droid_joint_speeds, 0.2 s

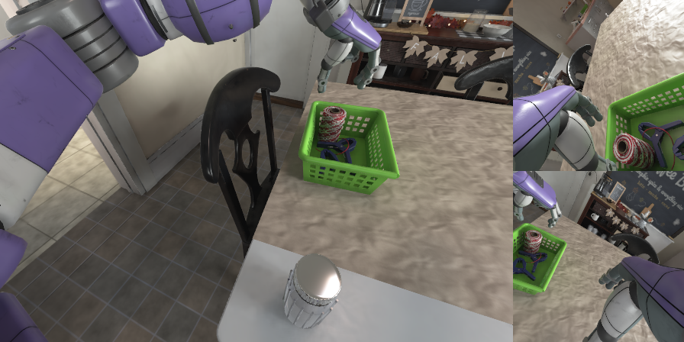R joints 143 41 -56 120 -103 112 -109, 521 -117 211, 0 0 -100, 100 0 0, 96, tips 15 -12 123, 21 106 124, 4 106 125, -13 107 122. L joints 142 41 -79 88 82 -64 -3, 701 122 140, 25 11 -96, -66 74 -9, 63, tips 15 -8 125, 23 -85 126, 6 -86 126, -10 -41 66. Torso joints 110. Camera 251 43 312, 61 38 -70, 52 -85 0

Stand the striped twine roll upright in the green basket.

[0.00, 0.00, 0.00, 0.00, 0.00, 0.00, 0.00, 0.00, 0.000, 0.000, 0.000, 0.000, 0.000, 0.000, 0.000, 0.000, 0.000, 0.000, 0.000, 0.000, 0.25, 0.09, 0.19, 0.09, 0.19, -0.36, 0.00, 0.25, 0.000, 0.031, 0.000, 0.000, -0.028, 0.000, 0.000, -0.028, 0.000, 0.000, 0.000, 0.000, 0.000]
